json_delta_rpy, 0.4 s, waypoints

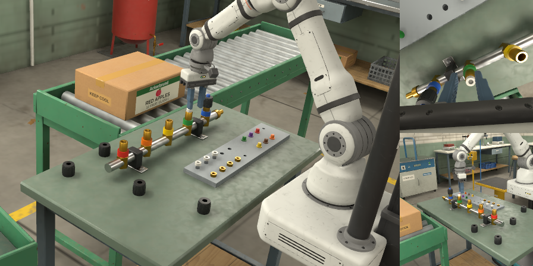R 608 -79 137, 0 0 -100, 31 95 0, 29. Base. Camera -378 1245 866, 52 -73 -45, -77 -63 12

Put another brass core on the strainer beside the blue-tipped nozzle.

{"arm": {"position": {"x": -140.4, "y": 0.0, "z": -43.4}, "rotation": {"roll": 0.1, "pitch": 0.2, "yaw": 12.5}}}
